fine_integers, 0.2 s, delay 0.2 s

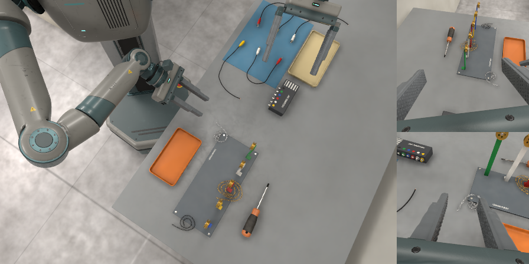R 353 261 954, 41 71 -58, 86 -51 0, 50. L 349 505 1161, 70 -35 -62, -38 -92 9, 128. Camera 697 192 1827, -28 5 -96, 15 99 1
35275,26101,95376,-21205,-12126,-11007,5000,34909,50464,116079,25839,-4591,12062,12800

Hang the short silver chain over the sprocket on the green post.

35181,25949,89236,-21199,-12141,-11004,5000,34901,50470,116075,25843,-4596,12081,12800
